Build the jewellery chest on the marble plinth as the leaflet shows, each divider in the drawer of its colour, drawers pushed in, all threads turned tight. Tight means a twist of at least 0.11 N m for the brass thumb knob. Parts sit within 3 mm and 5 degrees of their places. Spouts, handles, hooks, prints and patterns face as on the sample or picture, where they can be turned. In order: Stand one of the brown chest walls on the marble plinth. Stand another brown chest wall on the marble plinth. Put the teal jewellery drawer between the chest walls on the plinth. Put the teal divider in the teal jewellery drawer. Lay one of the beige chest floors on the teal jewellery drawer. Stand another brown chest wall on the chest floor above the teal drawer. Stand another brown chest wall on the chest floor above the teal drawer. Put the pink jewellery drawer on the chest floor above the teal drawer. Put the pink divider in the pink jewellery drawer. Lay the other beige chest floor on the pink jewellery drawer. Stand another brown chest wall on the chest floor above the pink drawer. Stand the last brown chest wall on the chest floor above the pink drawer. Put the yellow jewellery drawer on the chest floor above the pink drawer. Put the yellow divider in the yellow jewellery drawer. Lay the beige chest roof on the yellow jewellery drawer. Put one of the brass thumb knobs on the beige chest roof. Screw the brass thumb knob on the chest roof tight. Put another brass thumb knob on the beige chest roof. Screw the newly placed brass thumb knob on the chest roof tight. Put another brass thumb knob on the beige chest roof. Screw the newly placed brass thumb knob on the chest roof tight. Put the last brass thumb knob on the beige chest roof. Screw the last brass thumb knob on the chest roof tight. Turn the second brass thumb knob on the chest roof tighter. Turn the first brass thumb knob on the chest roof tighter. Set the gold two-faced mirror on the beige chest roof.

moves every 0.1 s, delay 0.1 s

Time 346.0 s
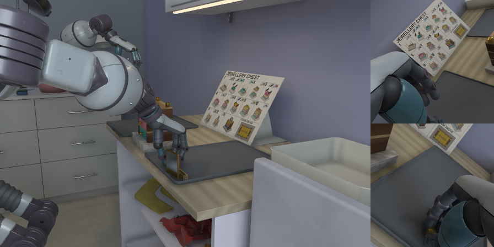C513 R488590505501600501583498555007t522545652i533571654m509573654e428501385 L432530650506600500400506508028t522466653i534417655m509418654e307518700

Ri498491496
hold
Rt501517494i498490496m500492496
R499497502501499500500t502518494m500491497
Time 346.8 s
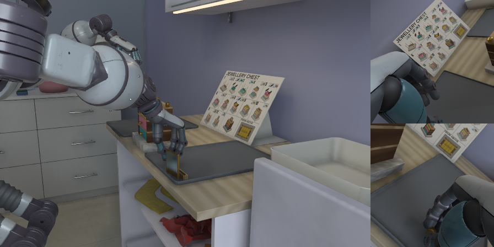C513 R487584508502600501577498564006t522545652i533571654m509572654e428499385 L432530650506600500400506508028t522466653i534417655m509418654e307518700

R490448527500471501500e505481507
R488442531501467501500t501517494m499492496
R488438533501465501500
R487440534501464501500
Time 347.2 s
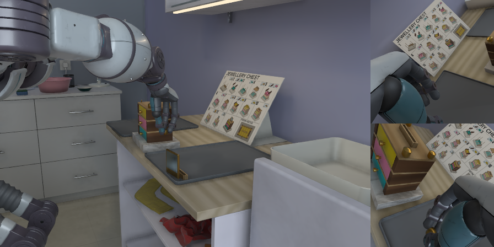C513 R483563519501600501545498590006t522545652i533571654m508572654e430492389 L432530650506600500400506508028t522466653i534417655m509418654e307518700

R487446534501464501500e525487527
R488456533501464501500e529490532
R488466533500464501500e532494535
R487476533500464502500e535500540
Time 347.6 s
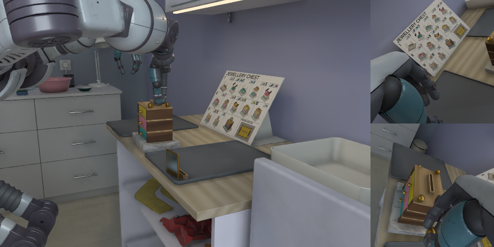C513 R477541534501600502490499599006t521545652i533571654m508572653e442485402 L432529650506600500400506508028t522466653i534417655m509418654e307518700

R487486533500464502500e536505543
R488494533500464501500e536506548
R488498533500464501500e535507552
R487501533500465501500e533508555
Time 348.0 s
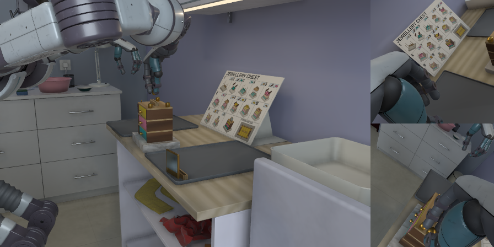C513 R472537546500600501448499585006t521545652i533570654m508572653e453486416 L432529650506600500400506508028t522466653i534417655m509418654e307518700

R487501534500465501500e530507557
R487500534500465500500e527504561
R487501533499465500500e524505563
R487500533500465500500e520504564
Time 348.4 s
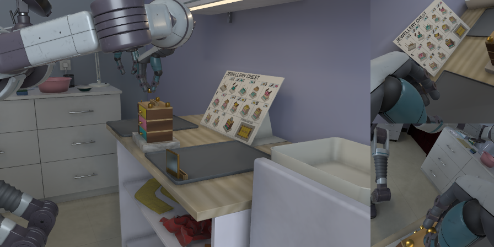C513 R467537559499600501413498550006t521545652i533570654m508572653e465489438 L432530650506600500400506508028t522466653i534417655m509418654e307518700

R487501533500465500500e517504565
R487503532500465500500e512502564
R487509532499465500500e508502565
R487515531499467500500e504499562 Le499501500
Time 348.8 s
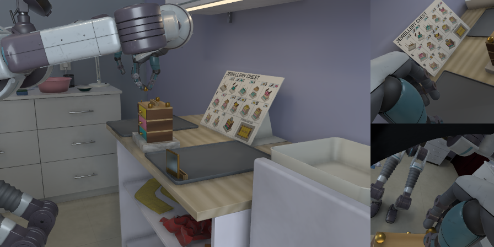C513 R461538572498600500400498502006t521545652i533570654m508572653e472491464 L432530650506600500400506508028t522466653i534417655m509418654e307518700

R489515528500471499500e501498555
R491516522500477499500t500516494i499491497e500504542
R494513516500483499500e500507532
R496512510500489500500e500506521 Le500499499
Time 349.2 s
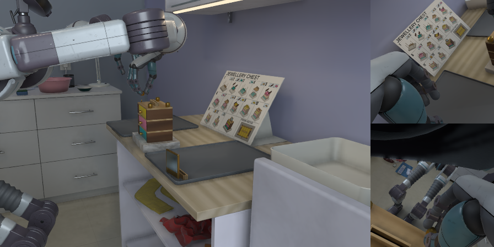C513 R457544583498600499407498464006t521545652i534570654m508572653e473492486 L432530650506600500400506508028t522466653i534417655m509418654e307518700

R498507504500495499500
R500500501500498499500
hold
hold
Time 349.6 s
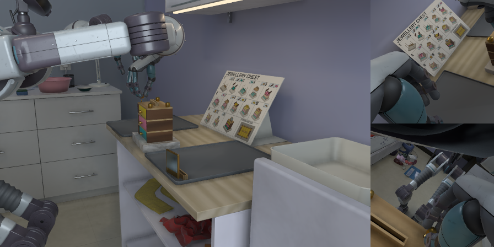C513 R456547584499600499410499457006t521545652i534570654m508572654e473493491 L432530650506600500400506508028t522466653i534417655m509418654e307518700

R500501500500501500500
R500503500
R500504500
R500505500
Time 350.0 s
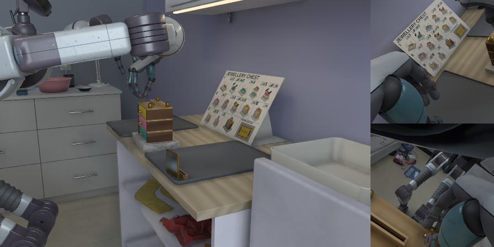C513 R456548585499600499410499457006t521545652i534570654m508572654e473493491 L432530650506600500400506508028t522466653i534417655m509418654e307518700

R500505500
R500506500
R500506500501500499500
R500506500
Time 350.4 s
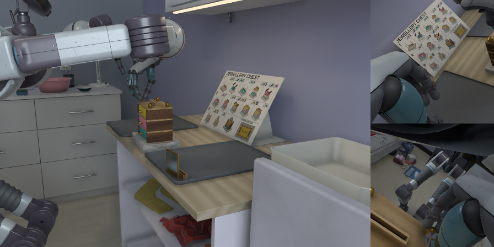C513 R456550584499600499410499457006t521545652i534570654m508572654e473495491 L432530650506600500401506508028t522466653i534417655m509418654e307518700

R500503500
R500500500
hold
hold
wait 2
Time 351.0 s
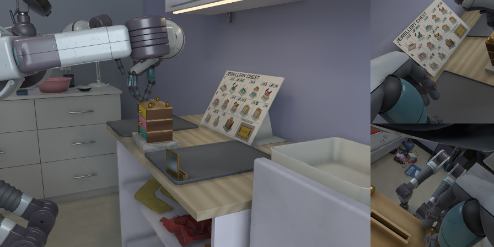C513 R456550584500600500410499457006t521545652i534569654m508572653e474496491 L432530650506600500400506508028t522466653i534417655m509418654e307518700

hold
R500500501500501500500
R500500501500505500500
R500500501500512500500
R500500500500521500500e501499480
R500501499500530500500
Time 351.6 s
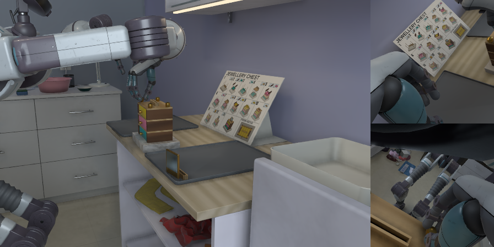C513 R456550584499600499405499468005t521545652i534569654m508572653e474496489 L432530650506600500401506508028t522466653i534417655m509418654e307518700

R500500499501542500500e500496456
R500500499501551500500
R500500499501556500500e494488440
R500500499501557500500t502516495i497491497e489480439
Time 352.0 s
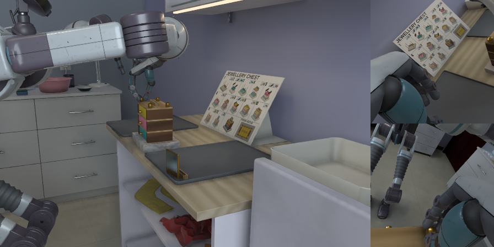C513 R456550584500600499404500528005t520545652i534569654m508572653e474494474 L432530650506600499401506508028t522466653i534417655m509418654e307518700

R499500499501555500500e485471444
R499500499502552500500e482465454
R500500500502546500500e480457467
R500500500502540500500t502515495i498492497e478449481
